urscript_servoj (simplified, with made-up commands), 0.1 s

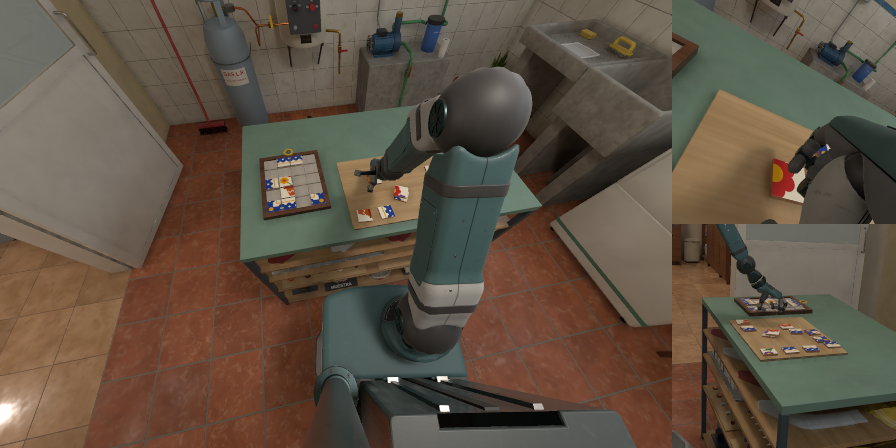R joints -1 26 124 -8 14, 570 36 66, 3 15 -99, 98 -17 0, 33, tips 16 14 109, 15 80 110, 7 44 74. Torso joints 608. Base. Camera 7 172 723, 50 -1 -87, -2 -100 0
servoj([-0.0246, 0.4553, 2.1711, -0.1457, 0.2503])
rq_move(168)
set_thumb([0.016, 0.014, 0.109])
set_index([0.015, 0.080, 0.110])
set_middle([0.007, 0.044, 0.074])
set_torso([0.608])
set_base([0.000, 0.000, 0.0000])

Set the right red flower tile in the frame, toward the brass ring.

servoj([0.0842, 0.4437, 2.1818, -0.1451, 0.2225])
rq_move(167)
set_middle([0.007, 0.044, 0.075])
set_base([0.000, 0.000, -0.0002])
